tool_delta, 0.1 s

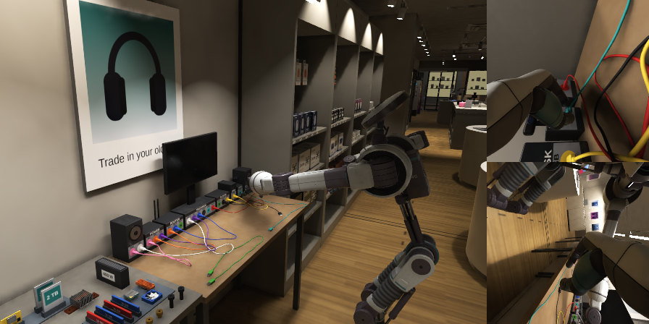R 578 697 2096, -74 66 -8, 0 -12 -99, 16, tips 21 33 153, 23 84 155, 9 54 92. L 16 780 2277, -59 66 46, -47 19 -86, 3, tips 20 -41 153, 25 -73 155, 9 -56 78. Base. Camera 835, 0 24 97, 100 -1 0

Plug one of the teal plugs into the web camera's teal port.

R500500500500500500501t500500500i500500500m500500500 L499500501500500500497t502492498i501510497m500500500 B500500500
